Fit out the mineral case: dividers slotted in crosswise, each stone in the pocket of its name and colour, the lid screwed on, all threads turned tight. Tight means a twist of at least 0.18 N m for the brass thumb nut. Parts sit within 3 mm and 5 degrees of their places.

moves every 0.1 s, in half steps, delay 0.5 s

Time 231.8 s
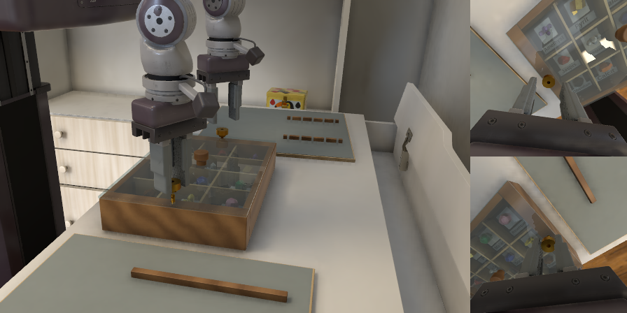C522 R476568394499600500433500426024e469442396 L494565466500600500415501448042e497438464

L499510502
R499500502 L499510502499500502493
R499502502 L497508501
R497504501 L498508499
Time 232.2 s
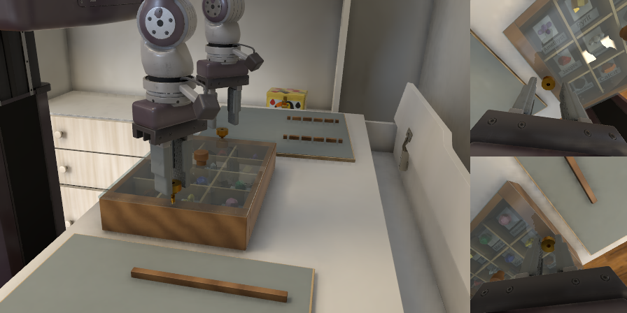C522 R476569394499600500433500426024e469442396 L494568466500600500415501448042e497441463

R497504501 L500510500
R497504501 L499506502
R497504501
R497506501 L497498501
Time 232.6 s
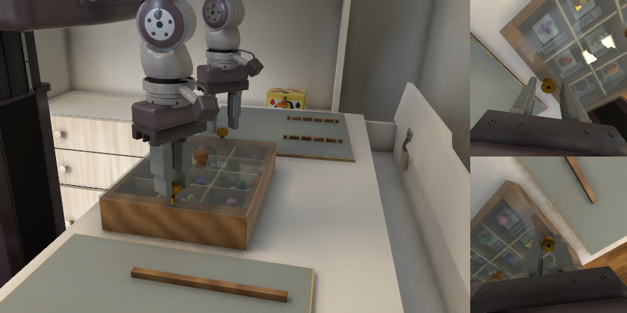C522 R476569394499600500433500426024e469443396 L494570466499600500415500448035e498443463

hold
R497502501
R497498501
hold
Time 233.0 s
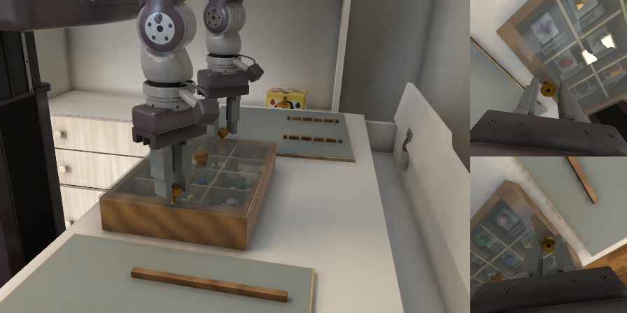C522 R476570394499600500433500426024e469444396 L494572466499600500415500448035e499445463

hold
hold
hold
hold
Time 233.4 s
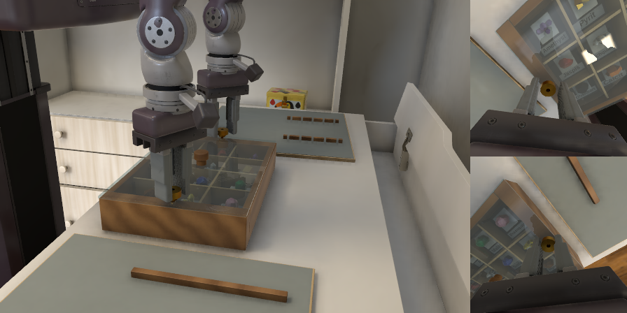C522 R476571394499600500433500426023e469445396 L493572466500600500415500448035e499445462

L499498502500500500477
hold
hold
hold
R499498502500524500500 L497500501500526500500
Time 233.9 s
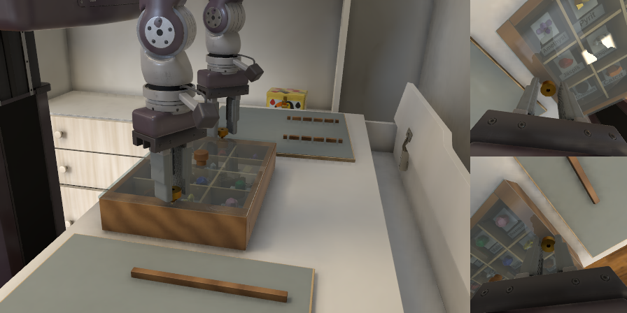C522 R476571394499600500433500426023e469445396 L494572466500600500415500448035e499445463

R499498502500570500500e524498491 L497500501500570500500e499502502
R499498502501602498500 L497500501500600500500
R500498500500610500500e526500490 L497500501500610500500e497502501
R500498500502610501500 L497500501497610501500
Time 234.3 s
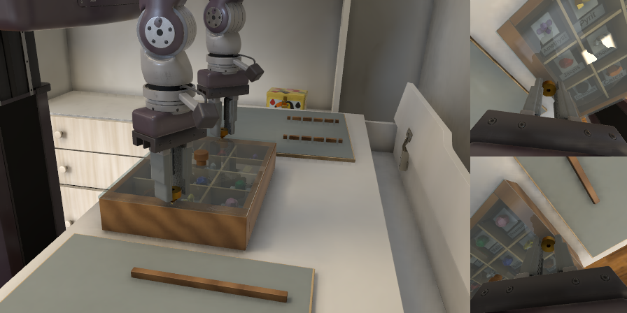C522 R476571394499600500433500426023e469445396 L494572466499600500415500448023e499445463

R500498500500610500500 L499500502499610502500
R500498500500610500500 L499500502500610500500
R500498500500610500500 L500500500500612500500
R500498500500610500500 L500500500499612502500
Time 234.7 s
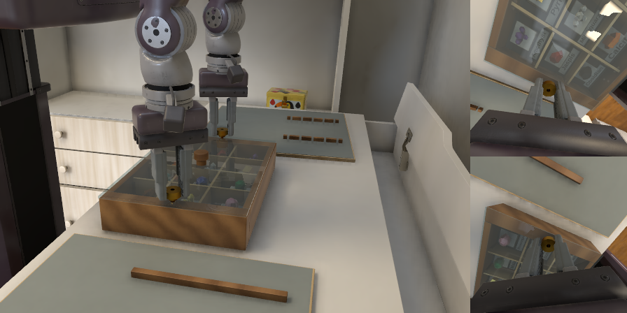C522 R476571394500600501401500483023e473444395 L494572466500600501401500512023e498445463

R501498498500610500500 L500500500499610502500
R501498498500612500500 L500500500500612500500
R501498498501612498500 L500500500500612500500
R499500497501610498500 L500500500499612502500
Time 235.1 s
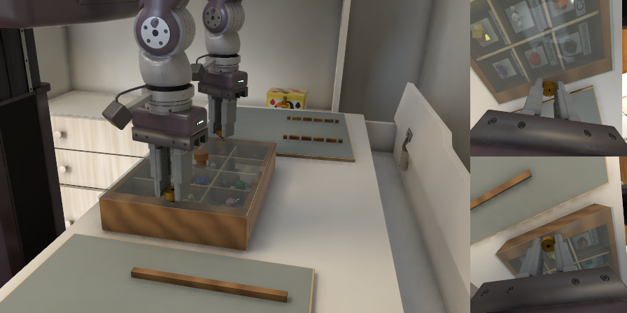C522 R476571394501600501422500562023e475444394 L493572466500600501443500582023e498445463

R499500497503610499500 L500500500499610502500
R499500497503610499500 L500500500498610499500
R499500497500610500500 L500500500498610499500
R499498497500610500500 L500500500500612500500
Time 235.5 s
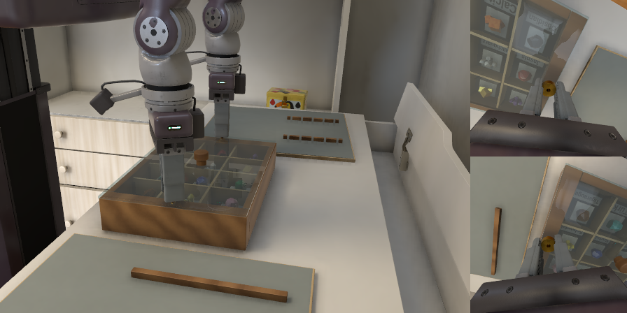C522 R476571394501600500495500600023e476444394 L493572466500600500524500597023e498445463

R497500497500610500500 L498500499500612500500
R497500497500612500500 L499500497497610501500
R496500499500612500500 L499500497499612502500
R496500499500610500500 L498500499500612500500
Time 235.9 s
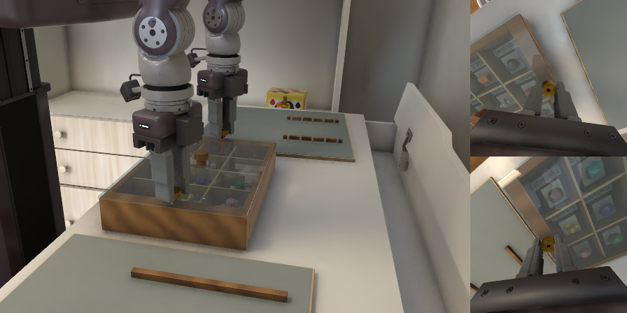C522 R476571394501600500571500570023e477445394 L493572466500600500588500547023e498445463

R496500499501610498500 L498500499500610500500
R496500499501610498500 L498500499499610502500
R496500499500612500500 L498500499499612502500
R496500499500612500500 L498500499500612500500
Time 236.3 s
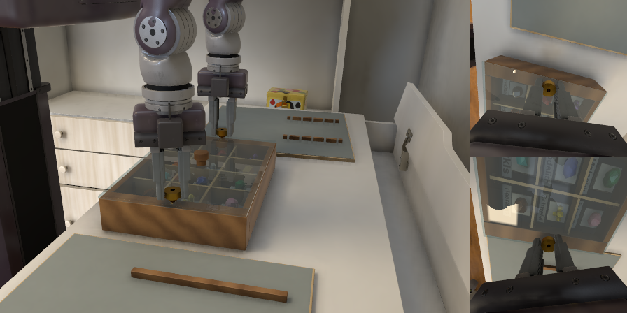C522 R476571394500600499600500494023e476445394 L494572466500600500594500465023e497445463

R498500499500610500500 L498500499498610499500
R498500499500584500500 L498500499499584502500
R498500499500542500500 L498500499499542502500
hold
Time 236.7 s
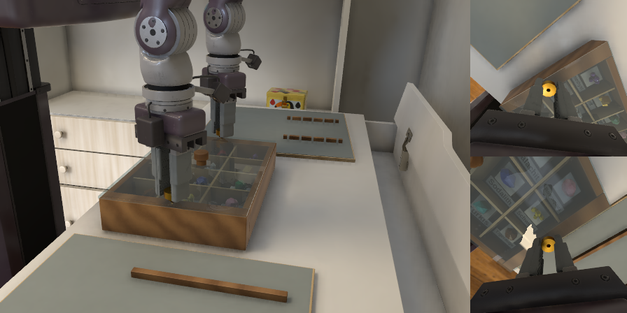C522 R476571394500600499561500421023e474445395 L494572466500600501536501407023e497445463

hold
R498498499500500500500
hold
hold
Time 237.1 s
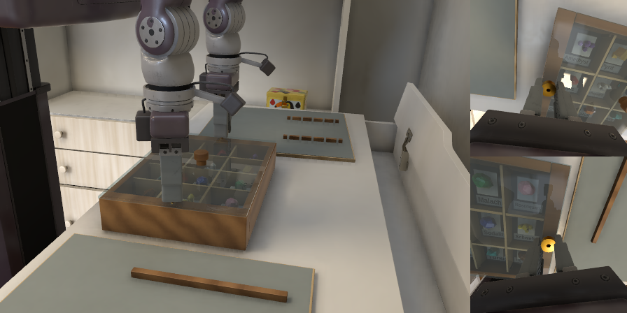C522 R476571394499600500506500400023e471445396 L494572466500600500477500403023e497445464

hold
R498498499500500500500 L498500499500500500500
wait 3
R498498499500498500512 L498500499500500500512
hold
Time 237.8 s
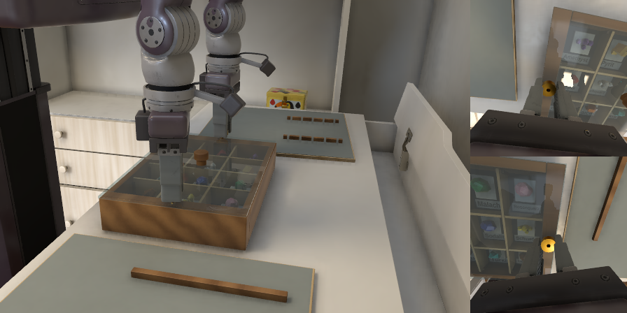C522 R476571394499600500505500400023e470445396 L494572466500600500476500403023e497445464

hold
R497500501500468500500 L497498501500470500500
R497500501500422500500 L497498501500424500500
R497500501500396500500 L499500502500398500500
R499500502501390498500 L499500502500390500500
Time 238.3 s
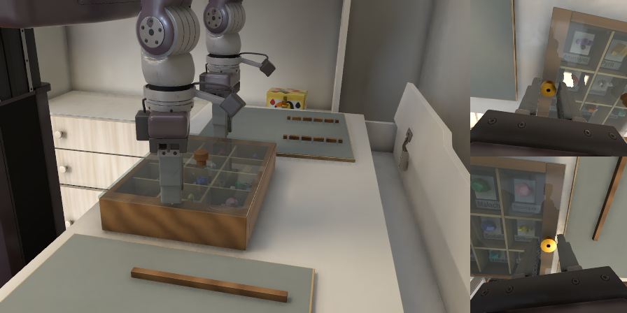C522 R476571393499600500505500400035e470445396 L494572466500600500476500403035e497445463

R499498502500390500500e511500497 L499498502500388500500e499500504
R498498499498390499500 L497498501501388498500
R498500499498388499500 L497498501500388500500
R499500502500388500500 L499498502500390500500
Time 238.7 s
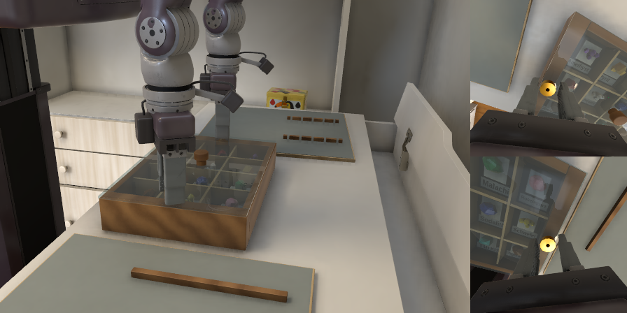C522 R476571393499600500551500414035e473445395 L494572466499600500523500403035e497445464

R499498502500390500500 L499498502502390501500
R499498502500390500500 L497500501502388501500
R499498502498390499500 L498500499500390500500
R499498502498388499500 L500498500501390498500
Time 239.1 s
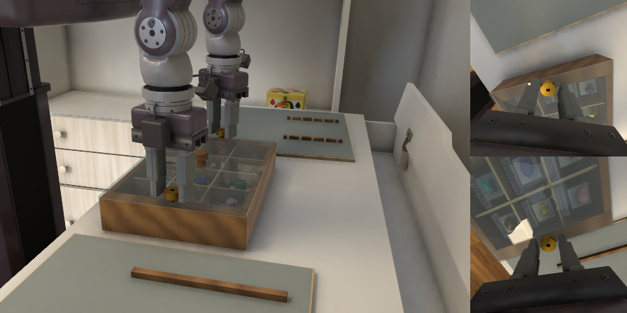C522 R476571393501600499598499481035e475445395 L494572466500600500589500454035e497445464

R499498502500388500500 L499498502500388500500
R499498502500390500500 L497498501500390500500
R497500501498390499500 L497498501500390500500
R497500501498390499500 L497500501500388500500
